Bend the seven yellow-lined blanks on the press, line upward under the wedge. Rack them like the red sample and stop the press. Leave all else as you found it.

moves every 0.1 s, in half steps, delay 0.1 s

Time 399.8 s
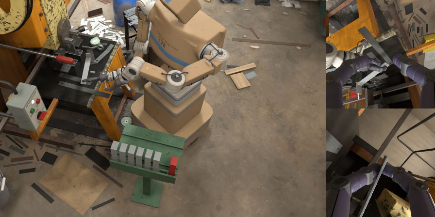C556 R397904567403506477508419442000t500493645i500506645e480889631 L447871531457587523435488425035t500526646i500475647e523814500

R533496457523466506500 L504472456487516519500
R531496459521466506500 L508466447484520523500
R531496459521466506500 L509462439482520528500
R531496459521466506500 L507460439482522528500
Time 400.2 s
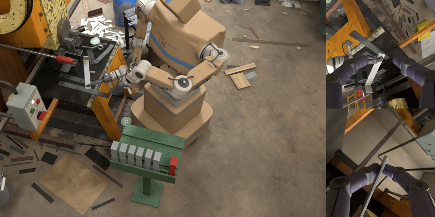C556 R403903558410507457525428436000t500493645i500506645e476890641 L448865522448583520430473433035t500526646i500475647e530813491

R531496459521466506500 L507462439482522528500
R533496457521464506500 L509460437482522528500
R532494453521464506500 L509460437482522528500
R532492451519466509500 L509462437482522528500
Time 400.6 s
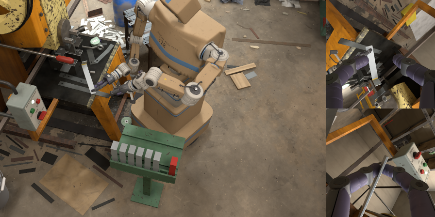C556 R412901548425512435547440435000t500493645i500506645e470889647 L451855508434572519429448452035t500526646i500475647e543813482

R532490449517466509500 L509462437482522528500
R534490449517464509500 L509462437482520528500
R536488443515464511500 L509462437482522528500
R535486441513464511500e456484475 L507462439482522526500
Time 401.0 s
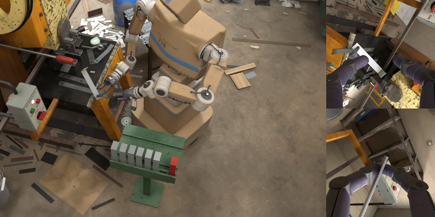C556 R420899536442516420566452443000t500493645i500506645e462887649 L453846494423560521436429471035t500526646i500475647e555814475

R537484437511464511500 L507462439482520526500
R537482431509462513500 L507462439484520527500
R538482429509462513500 L506470449486518523500
R540480427507462513500 L505476459489514519500
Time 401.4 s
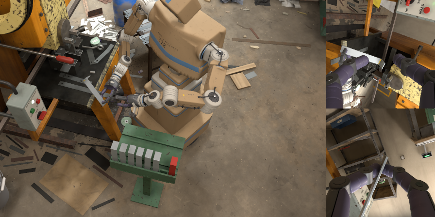C556 R429895522463518409583462459000t500493645i500506645e452883644 L456837482416548527448415490035t500526646i500475647e564814472

R540478425505462514500 L502484474493508513500
R540476423505462514500 L499492484494506506500
R542474420503462514500
R542474420503462514500
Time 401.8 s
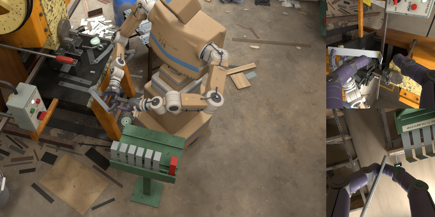C556 R439890505487520403595473482000t500493645i500506645e445878633 L456834477415543530455411498035t500526646i500475647e566814472

R543472416503462514500
R542474418503462514500
R536476427503466512500
R529480439501472510500
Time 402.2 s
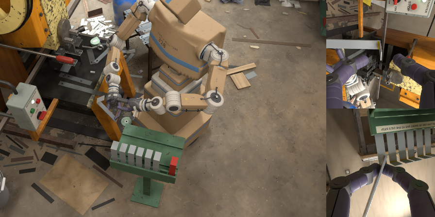C556 R449885489511522403598483508000t500493645i500506645e441869616 L456834477415543530455411498035t500526646i500475647e566814472

R523484456501480508500
R512490475502488506500
R503496488
hold
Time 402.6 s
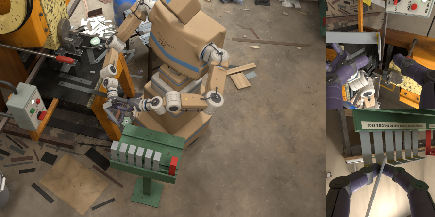C556 R454882480523524406597488520000t500493645i500506645e441860604 L456834477415543530455411498035t500526646i500475647e566814472

R498502500
hold
hold
hold
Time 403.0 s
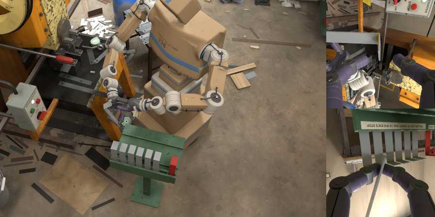C556 R454882480523524406597488520000t500493645i500506645e441860603 L456834477415543530455411498035t500526646i500475647e566814472

hold
hold
hold
hold
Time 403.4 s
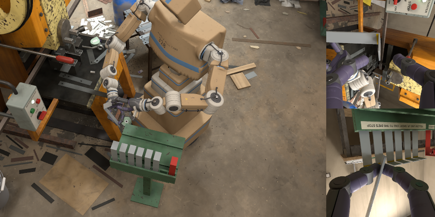C556 R454882480523524406597488520000t500493645i500506645e441860603 L456834477415543530455411498035t500526646i500475647e566814472

L496504500t500499500i500501500
L488510505500500502500t500495500i500505500
L477516512500502504500
L467522517500502506500t500495500i500505500
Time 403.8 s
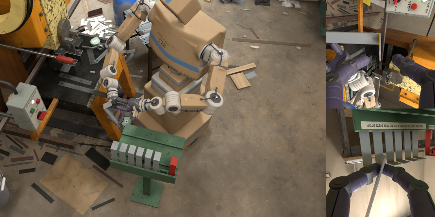C556 R454882480523524406597488520000t500493645i500506645e441860603 L455835477414542530455410498030t500523646i500477647e566814472

L463528519500502506500t500495500i500505500
L463524517t500496500i500505500
L467518513t500496500i500505500
L476512506t500496500i500505500
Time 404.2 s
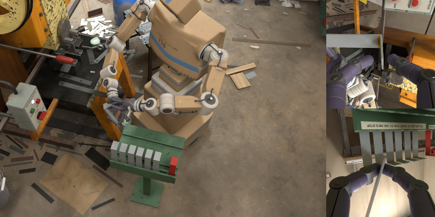C556 R454882480523524406597488520000t500493645i500506645e441860603 L448839481413539531458409499018t500518646i500483647e561818473

L484508503t500496500i500505500
Lt500496500i500505500
Lt500495500i500505500
Lt500495500i500505500
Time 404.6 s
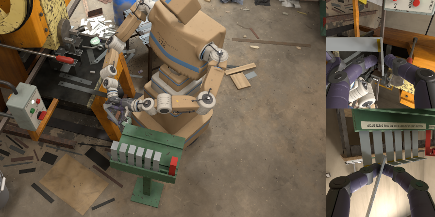C556 R454882480523524406597488520000t500493645i500506645e441860603 L446840482413539531458409499008t500513646i500488647e558819474

Lt500495500i500506500
Lt500501500i500506500
Lt500493497i500510495
Lt500482490i500524485
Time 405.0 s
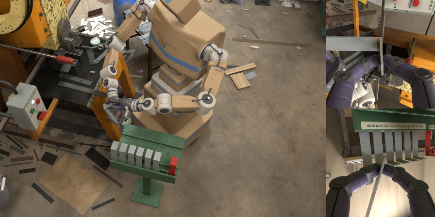C556 R454882480523524406597488520000t500493645i500506645e441860603 L446840482413539531459409499001t500510647i500493647e558819474

Lt500472483i500535474
Lt500471482i500536472
Li500537472
hold
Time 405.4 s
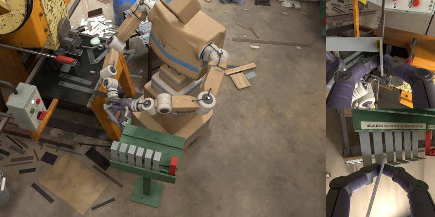C556 R454882480523524406597488520000t500493645i500506645e441860603 L446840482413539531458409498000t500508645i500495645e558819474

hold
hold
R498500500
hold
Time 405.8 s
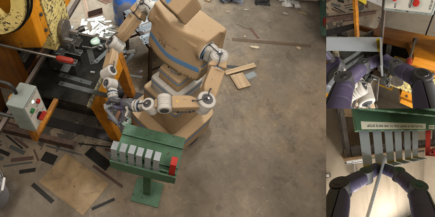C556 R454882480523524406597488520000t500493645i500506645e441860603 L446840482413539531458409499000t500508645i500495645e558819474

hold
hold
hold
hold
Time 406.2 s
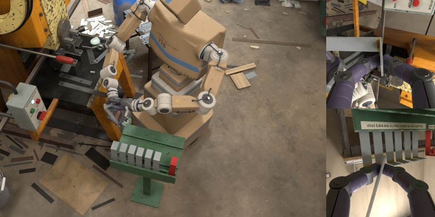C556 R454882480523524406597488520000t500493645i500506645e441860603 L446840482413539531458409499000t500508645i500495645e558819474

hold
hold
R496500502t500524486i500467478
R496500504t500511495i500485493
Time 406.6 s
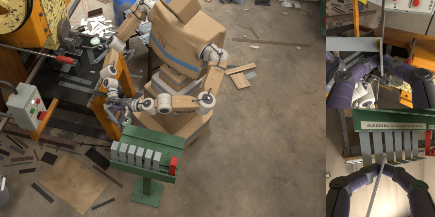C556 R454882480523524406597488520000t500493645i500506645e441860603 L446840482413539531458409499000t500508645i500495645e558819474

Rt500499500i500501500
Rt500497500i500502500 L498502500
R496500506t500496500i500504500 L502498498500498500500
R495500514t500486500i500514500 L507492493500494502500
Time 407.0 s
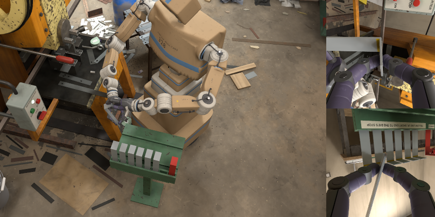C556 R454882480523524406597488520001t500491646i500509646e441860604 L446840482413539531458409498000t500508645i500495645e558819474

R490498527498502498500t500478500i500521500 L523492484498488504500
R483494539498504496500t500484500i500517500 L542496475494480506500
R474492556496508494500 L566504467493472507500e611520481
R467488565493510491500 L579508464493466509500e623520488
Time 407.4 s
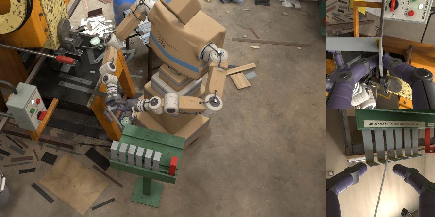C556 R452880487521522405597487518040t500471646i500527646e438862610 L453839477409537520462408496000t500508645i500495645e567821472

R460488571491516487500 L587514461493464511500
R453486570487522483500 L587514459493464511500
R449490568484526481500 L587520459491464509500
R447490562484528479500 L585518459491464509500
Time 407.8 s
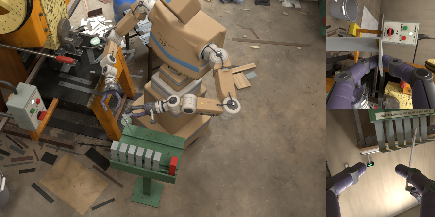C556 R443876502509514401597478506042t500470646i500529646e436869627 L473841468405530492470405492000t500507645i500495646e589825471

R447490560482530477500 L585518459493462511500
R447490560482530479500 L583518459493462511500
R445490563482530479500 L585520459491462509500
R447488560482530479500 L583518459491464509500
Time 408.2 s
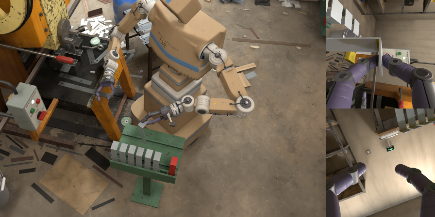C556 R432873515489502401592463489042t500470646i500529646e440875641 L492845458409522465480402491000t500507645i500495646e608827475

R445490561484532477500e531522532 L583518457491464511500
R446490558484530477500 L581516455491464511500
R446490558482530479500 L574518448493464509500
R445488561482532479500 L565518441493466509500
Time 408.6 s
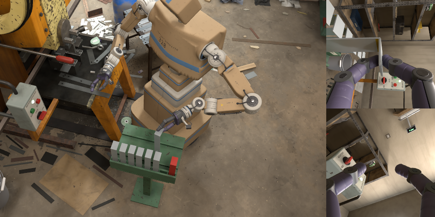C556 R421870528468495406581447475042t500470646i500529646e445879651 L511848448420513441489401493000t500507645i500495646e620828481

R447488560482532479500 L541516433493472507500
R448488558484530479500 L516512428494482504500
R446488556484530479500 L495508432496490504500
R446488558484530479500 L483504441
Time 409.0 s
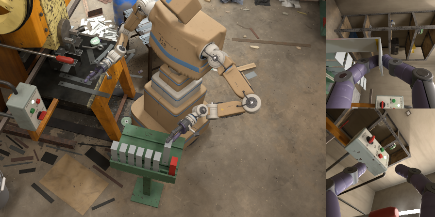C556 R409866542446490416565432466042t500470646i500529646e452882656 L520851434431507428494400496000t500507645i500495646e621830482

R446490558484530479500 L483504461500498500500
R446488558482532479500 L488502477
R448488556482530479500
R448490554484528481500 L494502496
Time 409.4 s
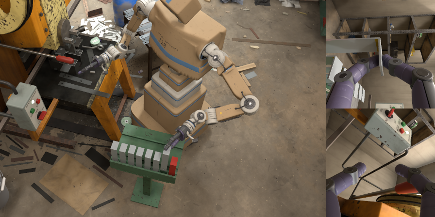C556 R398863554428491431546419463042t500470646i500529646e458884657 L517851426432507427495400496000t500507645i500495646e618831481

R456490548489524483500
R465494537491520487500
R474496524493514493500
R483498513496508494500
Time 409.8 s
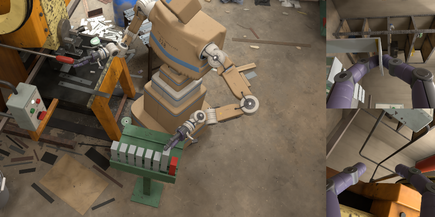C556 R390861564417494444531412463042t500470646i500529646e461886654 L517851426432507427495400496000t500507645i500495646e618832481

R491502507
R494504502
hold
hold
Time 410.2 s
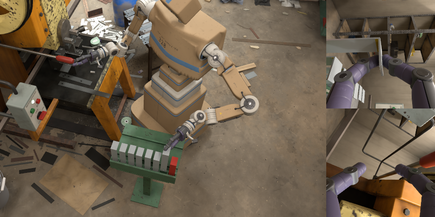C556 R389860565416495446528411464042t500470646i500529646e461886653 L517851426432507427495400496000t500507645i500495646e618832481

hold
hold
hold
hold
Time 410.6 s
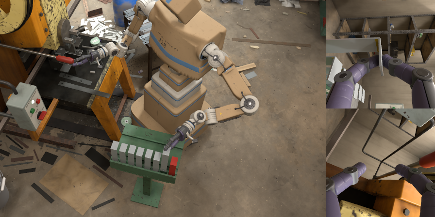C556 R389860565416495446528411464042t500470646i500529646e461886653 L517851426432507427495400496000t500507645i500495646e618832481

hold
hold
hold
hold
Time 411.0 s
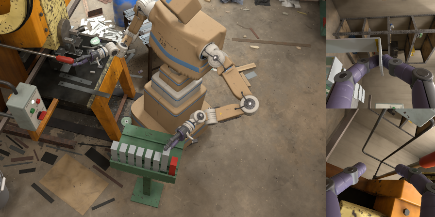C556 R389860565416495446528411464042t500470646i500529646e461886653 L517851426432507427495400496000t500507645i500495646e618832481

L498504500
L498510500
L498520500498502500500
L498528500e502502502
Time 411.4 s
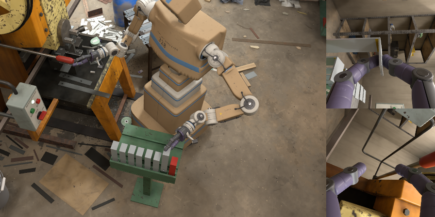C556 R389860565416495446528411464042t500470646i500529646e461886653 L517853426432507427495400496000t500507645i500495646e618832481

L498536500e498504500
L496542500
L496556502
L496562502
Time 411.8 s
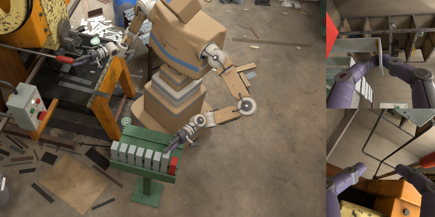C556 R389860565416495446528411464042t500470646i500529646e461886653 L517861426431506428495400496000t500508645i500495646e616834480

L498556502
L498548504
L498532504
L496518502
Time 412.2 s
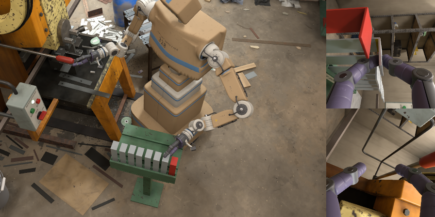C556 R389860565416495446528411464042t500470646i500529646e461886653 L517872426431506428495400496000t500507645i500495646e613841481

L496508500
hold
hold
hold
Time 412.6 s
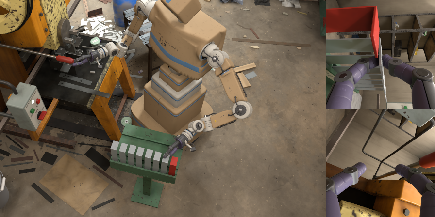C556 R389860565416495446528411464042t500470646i500529646e461886653 L517873426431506428495400496000t500507645i500495646e612842481

hold
R494506500
L498498502
hold
